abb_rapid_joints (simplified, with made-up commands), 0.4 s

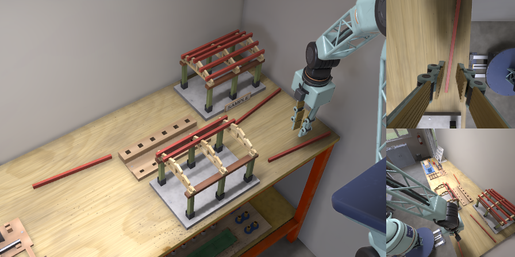R joints 27 27 120 1 34 -111, 592 -283 119, 0 2 -100, -99 13 0, 26. Torso joints 118. Base. Camera -61 730 1379, 52 -41 -75, -60 -80 3
MoveAbsJ [27.2,27.2,119.6,1.5,33.7,-110.7], v10, fine, tool0;
g_MoveTo 25.7;
Set_torso [118.1];
Set_base [0.0,0.0,0.0];

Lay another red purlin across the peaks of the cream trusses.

MoveAbsJ [26.7,32.5,122.3,0.2,25.0,-109.2], v200, fine, tool0;
